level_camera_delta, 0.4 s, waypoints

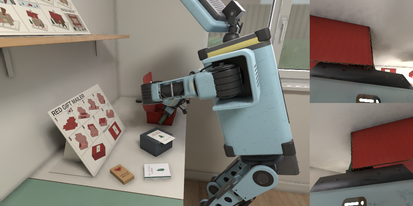R 103 509 1324, -53 84 13, -22 1 -98, 14. L 47 513 1102, -52 86 4, -23 -9 -97, 15. Base. Camera 535, 1 34 94, 100 -2 0

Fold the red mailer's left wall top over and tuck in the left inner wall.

R499507500501500501499 L497508502510500505498 B500500500
